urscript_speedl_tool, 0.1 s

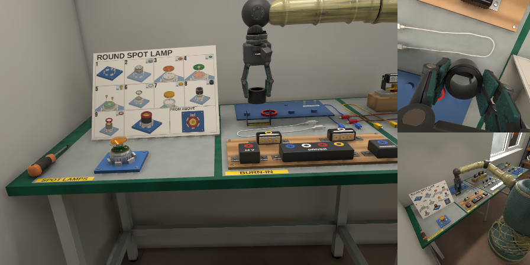R 168 241 978, 0 100 1, -100 0 7, 56. Base. Camera 367, -3 35 93, 100 7 0

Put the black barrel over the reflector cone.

speedl(in_tool([0.217, 0.167, -0.003, 0.00, 0.00, 0.00]), a=5)
rq_move(137)
set_base([0.000, 0.000, 0.00])
